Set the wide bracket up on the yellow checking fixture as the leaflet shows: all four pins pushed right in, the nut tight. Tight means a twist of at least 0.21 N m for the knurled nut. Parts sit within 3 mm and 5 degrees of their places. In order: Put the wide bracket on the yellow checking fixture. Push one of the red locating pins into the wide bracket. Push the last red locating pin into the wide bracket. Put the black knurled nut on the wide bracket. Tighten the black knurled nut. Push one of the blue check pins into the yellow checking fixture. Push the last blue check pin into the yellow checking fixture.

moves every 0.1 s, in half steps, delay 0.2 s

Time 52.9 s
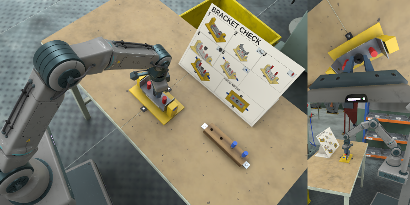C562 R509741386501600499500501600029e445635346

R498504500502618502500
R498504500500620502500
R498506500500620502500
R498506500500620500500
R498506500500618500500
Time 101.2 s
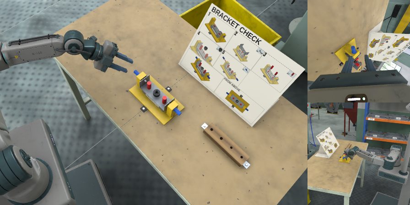C562 R477719409581558498552429547036e347693380

R486464500e493484493
R494482499e495496497
hold
hold
hold
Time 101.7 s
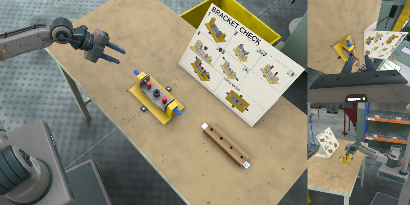C562 R474710409581558498552429547036e345689378

hold
hold
hold
hold
hold
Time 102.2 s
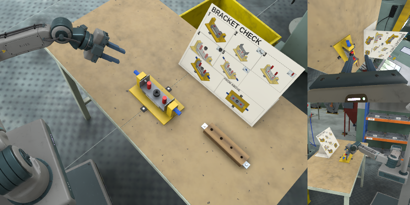C562 R474710409581558498552429547036e345689378

hold
hold
hold
hold
hold
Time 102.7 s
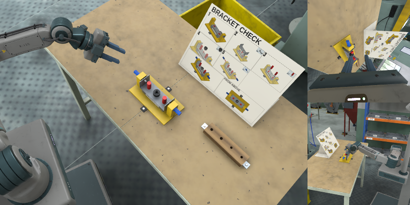C562 R474710409581558498552429547036e345689378

done
